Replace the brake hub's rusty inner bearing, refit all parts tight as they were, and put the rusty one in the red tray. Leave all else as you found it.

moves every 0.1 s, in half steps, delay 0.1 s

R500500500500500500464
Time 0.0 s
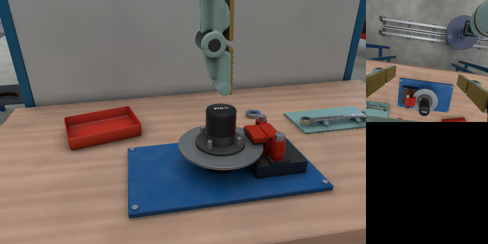C526 R529524321500600500401500484176e469361256

R501500510
R502500523
R503502547
R505504567500498500500
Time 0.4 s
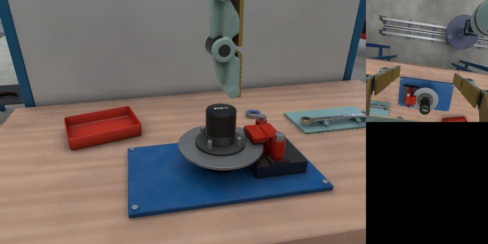C526 R530524326500600500401500484143e470363259

R505508588
R505512602
R506514612
R509518612503498500500
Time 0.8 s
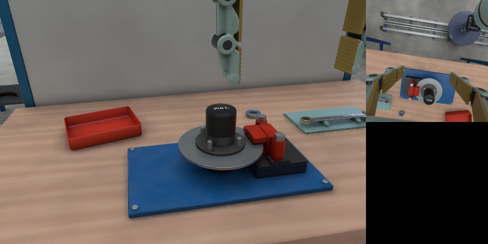C526 R531526347500600498401500483140e474370273

R508520599
R504522586
R503516565
R503512544
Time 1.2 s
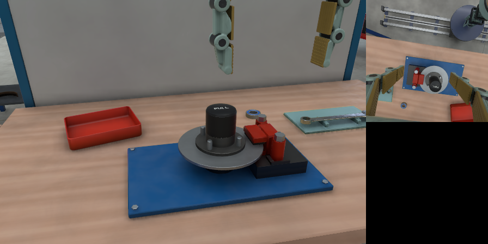C526 R532530365499600498402499483140e478378287

R502506523504498499500
R501502507
hold
hold
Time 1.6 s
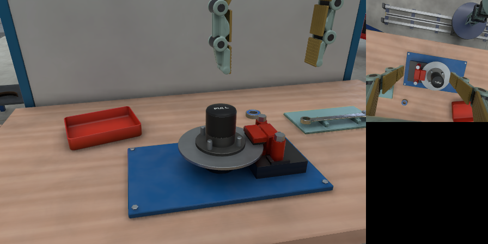C526 R532531368500600499402500482140e479379288

R503500500503506500460
R515498508500530500460
R529500517500556500460
R540526525500568500460
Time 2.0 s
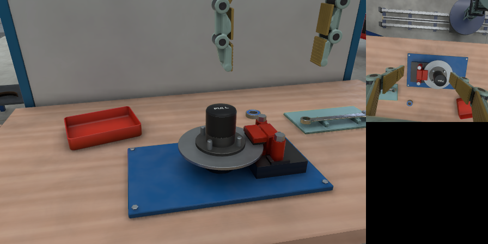C526 R535531370500600500400500503127e480380289

R543556526500572500460
R532580519501572499460
R515586510501570499460
R504568502503570497460
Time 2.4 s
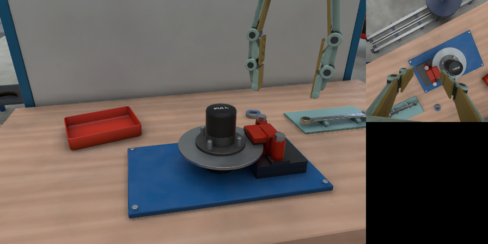C526 R542545374499600499416500554069e488390298

R501546501503566497464
R499520499501540499500
R500506500501514499500
hold
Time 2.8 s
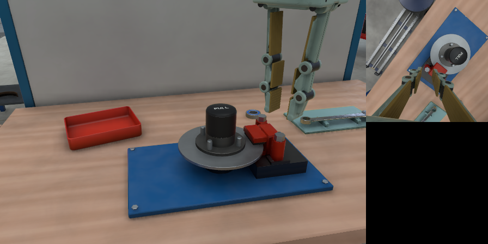C526 R542552374500600500437500578034e490392300

hold
R500510500
R500522503500500500500
R500530503
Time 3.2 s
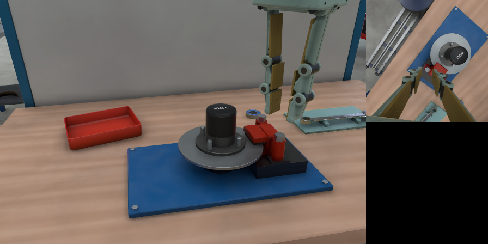C526 R542554374500600500437500578033e490393301

R499528501
R500524500
R500526500
R500528500
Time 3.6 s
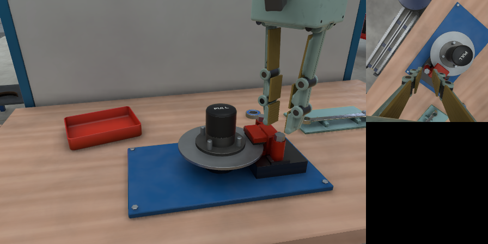C526 R542560375500600500437500578034e492396303

R500526500
R500520500
R500514500
hold
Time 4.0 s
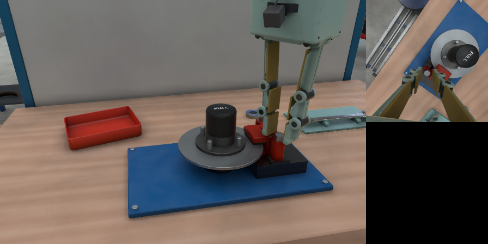C526 R542565375500600500437500578033e493398305

R500502500
hold
hold
R500500500500500500466
hold
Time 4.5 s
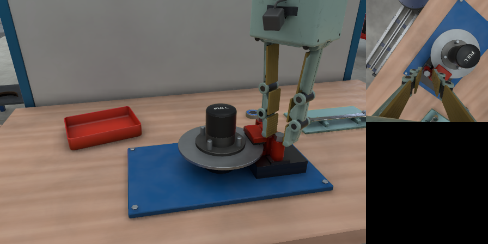C526 R542565375500600500437500578034e493398305

hold
hold
hold
hold
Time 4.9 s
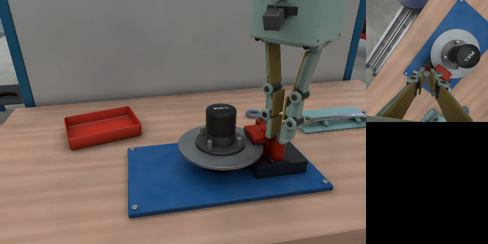C526 R542565375500600500437500578016e493398305

hold
hold
R500500500500494500500
R500500500500484500500
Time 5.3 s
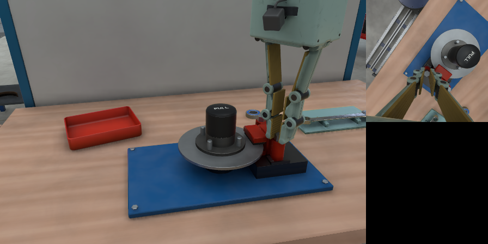C526 R542565375500600500436500577015e493398305

R500500500500468500500
R500500500500454500500
R500500500500440500500
R500500500500428500500
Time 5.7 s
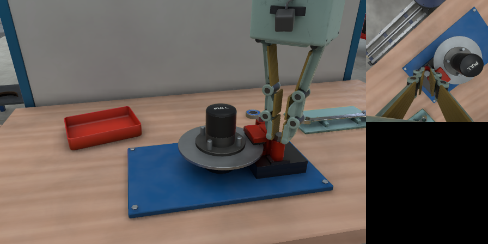C526 R542565375500600500415500552015e493398305

R500500500500422500500
R500500500500420500500
R500500500500420500500
R500500500500420500500
